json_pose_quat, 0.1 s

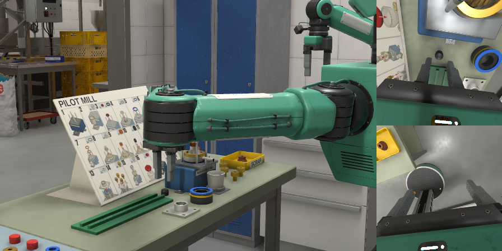R 417 -284 303, 0 0 -100, 0 -100 0, 110. L 481 380 56, 0 0 -100, -99 -14 0, 32. Camera -549 1366 440, 68 -71 -17, -72 -69 0
{"right": {"position": [0.417, -0.284, 0.303], "rotation": [0.000, 1.000, 0.000, -0.001], "gripper": 0.110}, "left": {"position": [0.481, 0.380, 0.056], "rotation": [0.003, 0.754, -0.656, 0.000], "gripper": 0.032}}

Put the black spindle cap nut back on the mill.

{"right": {"position": [0.417, -0.284, 0.304], "rotation": [0.000, 1.000, 0.000, 0.000]}, "left": {"position": [0.481, 0.379, 0.044], "rotation": [0.002, 0.755, -0.656, 0.001]}}
